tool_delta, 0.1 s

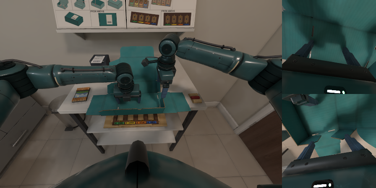R 101 338 395, 1 100 9, -6 -9 99, 100. L -64 414 371, -1 97 23, 100 0 4, 96. Base. Head -1 44. Camera 431, 0 70 72, 100 0 0

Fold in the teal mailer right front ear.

R499494510499500500498 L496499509500499501501 B500500500
